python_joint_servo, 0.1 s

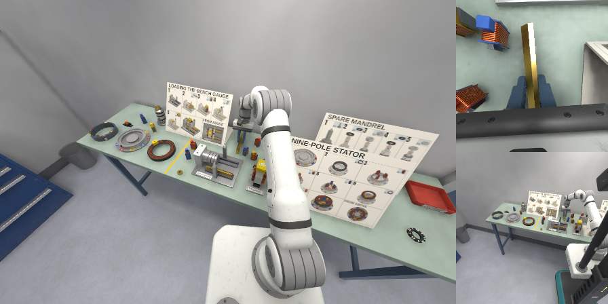R joints -10 54 71 7 71 19, 657 129 31, -29 6 -95, 21 98 0, 18. Torso joints 506. Base. Head 4 49. Camera 2 156 684, 65 5 -76, 8 -100 0
arm.servo_j([-0.174, 0.951, 1.235, 0.115, 1.241, 0.332])
arm.gripper.move(0.018)
torso.move(0.506)
base.move(0.000, 0.000, 0.000)
head.move(0.078, 0.861)

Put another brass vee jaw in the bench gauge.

arm.servo_j([-0.173, 0.921, 1.239, 0.116, 1.266, 0.342])
arm.gripper.move(0.000)
head.move(0.075, 0.861)
